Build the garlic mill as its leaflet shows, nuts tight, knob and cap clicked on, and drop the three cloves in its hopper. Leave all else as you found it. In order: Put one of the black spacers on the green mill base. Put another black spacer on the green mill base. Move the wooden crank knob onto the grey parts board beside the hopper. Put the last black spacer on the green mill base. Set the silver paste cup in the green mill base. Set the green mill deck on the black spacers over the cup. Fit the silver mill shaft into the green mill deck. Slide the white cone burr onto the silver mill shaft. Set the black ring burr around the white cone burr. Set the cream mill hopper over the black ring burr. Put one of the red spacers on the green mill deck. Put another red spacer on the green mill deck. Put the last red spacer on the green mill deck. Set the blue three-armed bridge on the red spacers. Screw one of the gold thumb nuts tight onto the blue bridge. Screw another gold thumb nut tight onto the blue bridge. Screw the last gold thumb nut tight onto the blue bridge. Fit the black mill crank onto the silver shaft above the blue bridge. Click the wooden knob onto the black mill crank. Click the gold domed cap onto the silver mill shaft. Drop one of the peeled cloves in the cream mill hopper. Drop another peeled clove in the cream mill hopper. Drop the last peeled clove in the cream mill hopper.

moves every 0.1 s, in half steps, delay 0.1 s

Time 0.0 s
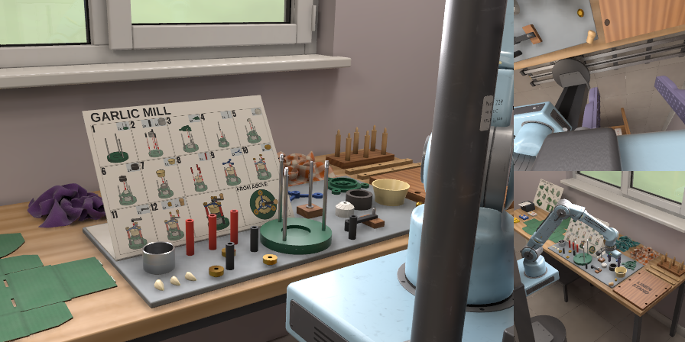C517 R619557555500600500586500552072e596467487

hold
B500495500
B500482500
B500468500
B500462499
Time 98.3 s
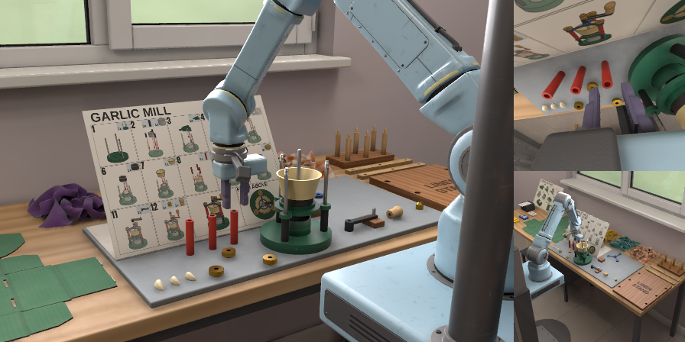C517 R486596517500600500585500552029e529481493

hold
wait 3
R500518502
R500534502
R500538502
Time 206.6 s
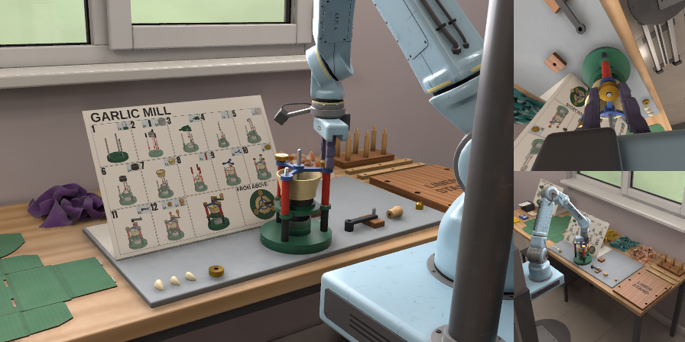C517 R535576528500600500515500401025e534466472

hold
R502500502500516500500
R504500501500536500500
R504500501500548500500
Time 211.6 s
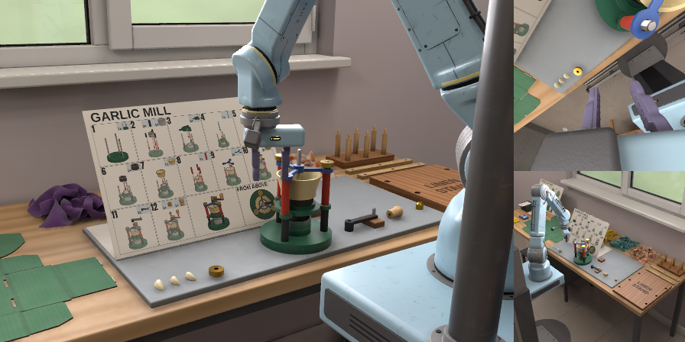C517 R499575494500600500599500515040e536461457

R458516458500436500500
R458518458498436500500
R461522464498438500500
R466532469500438500500
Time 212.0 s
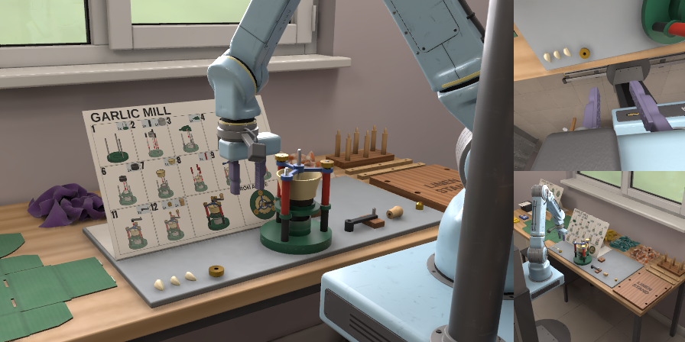C517 R490578484500600500580500559040e532463457

R472548474500436500500
R482568482500434502500
R492580490500438502500
R497590495500440500500
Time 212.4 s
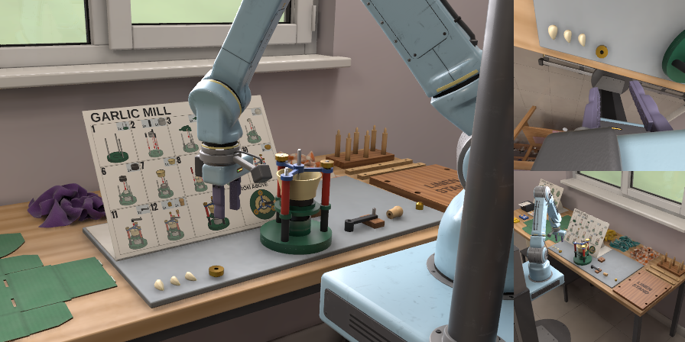C517 R484589479500600500544500590040e524469461

R498590498500448500500
R500570500498468500500
R502546502500488500500
R502520500
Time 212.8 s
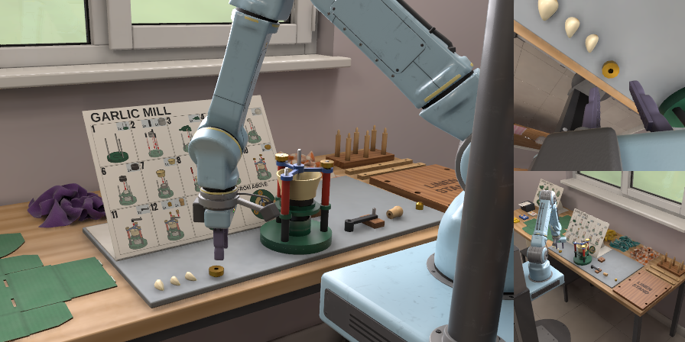C517 R483607478500600500508500600040e514481469

R500506498
hold
hold
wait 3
R491510504
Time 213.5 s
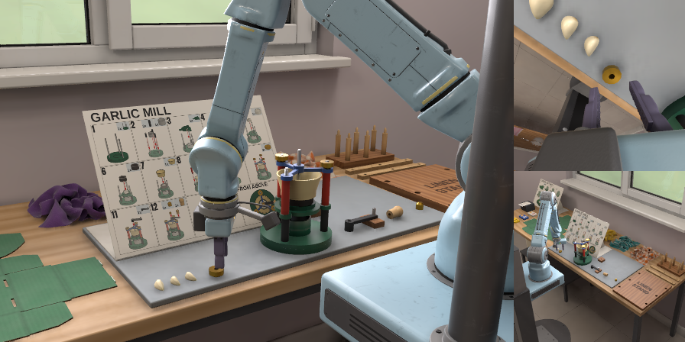C517 R483609478500600500507500600040e512483469

R483520508
R487528507498502500500
R497526503
R500518502500500502500
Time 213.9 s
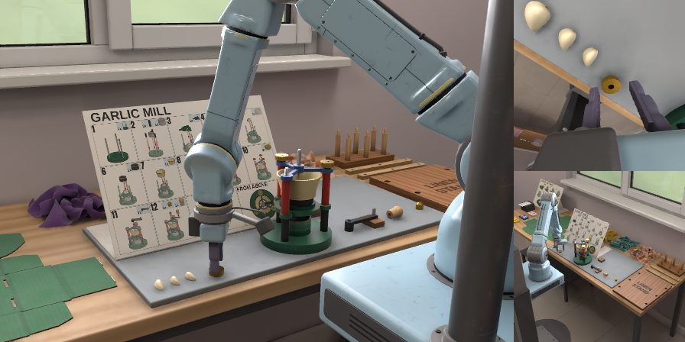C517 R481613479500600500508500600040e509486470

R498506502
R500500502
R500500502500500500483
R500500500
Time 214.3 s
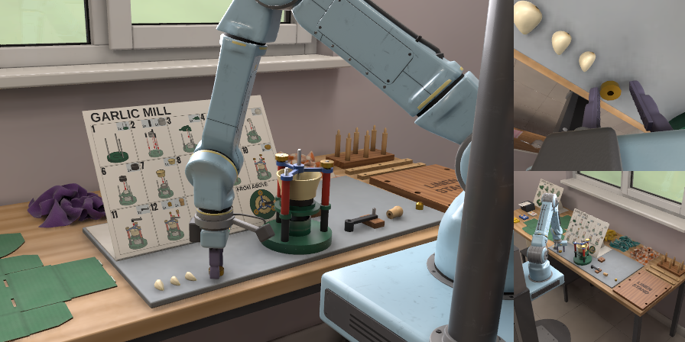C517 R481615480500600500508500600040e508488471

hold
hold
hold
hold
R500500500500500500494
